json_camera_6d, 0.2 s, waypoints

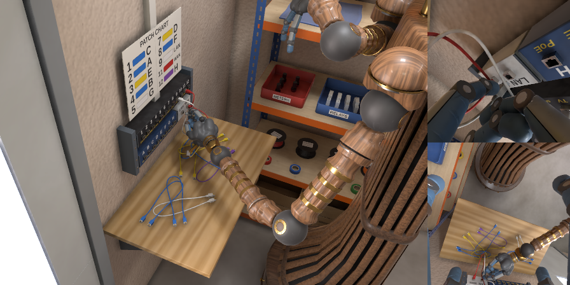R 349 -378 1455, 8 87 49, -71 40 -58, 195, tips 0 -110 179, 109 0 179, 0 109 179, -109 0 179. L -98 -117 1696, -44 -60 66, -90 27 -36, 0, tips 0 -21 146, 13 0 180, 0 24 105, -13 0 179. Base. Camera 1254, 5 -75 -66
{"right": {"position": [0.349, -0.378, 1.455], "rotation": [0.702, 0.301, -0.646, -0.708, 0.399, -0.583], "gripper": 0.195, "thumb": [0.000, -0.110, 0.179], "index": [0.109, 0.000, 0.179], "middle": [0.000, 0.109, 0.179], "ring": [-0.109, 0.000, 0.179]}, "left": {"position": [-0.098, -0.117, 1.696], "rotation": [-0.039, 0.753, 0.657, -0.896, 0.265, -0.357], "gripper": 0.000, "thumb": [0.000, -0.021, 0.146], "index": [0.013, 0.000, 0.180], "middle": [0.000, 0.024, 0.105], "ring": [-0.013, 0.000, 0.179]}, "base": [0.000, 0.000, 0.000]}

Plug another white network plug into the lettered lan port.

{"right": {"position": [0.349, -0.378, 1.455], "rotation": [0.701, 0.300, -0.646, -0.708, 0.399, -0.583], "gripper": 0.195, "thumb": [0.000, -0.110, 0.179], "index": [0.109, 0.000, 0.179], "middle": [0.000, 0.109, 0.179], "ring": [-0.109, 0.000, 0.179]}, "left": {"position": [-0.098, -0.117, 1.696], "rotation": [-0.039, 0.753, 0.656, -0.895, 0.265, -0.358], "gripper": 0.000, "thumb": [0.000, -0.026, 0.140], "index": [-0.003, 0.001, 0.171], "middle": [0.000, 0.025, 0.111], "ring": [0.002, 0.000, 0.171]}, "base": [0.000, 0.000, 0.000]}
